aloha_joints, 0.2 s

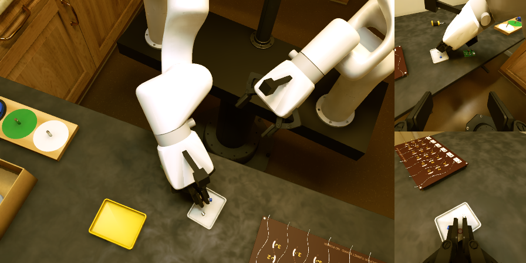R joints 68 23 -32 108 83 23 -87, 577 93 949, 39 63 -67, 85 -53 0, 7. L joints 26 -52 19 177 22 0 -3, 368 126 1005, 72 -37 -58, -46 -89 0, 89. Camera 777 177 1712, -40 -19 -90, -47 88 2
[0.452, -0.902, 0.338, 3.092, 0.382, 0.002, -0.056, 1.00, 1.183, 0.406, -0.556, 1.884, 1.454, 0.401, -1.518, 0.08]

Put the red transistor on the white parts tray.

[0.452, -0.902, 0.338, 3.092, 0.382, 0.002, -0.056, 1.00, 1.170, 0.422, -0.544, 1.880, 1.490, 0.400, -1.551, 0.00]
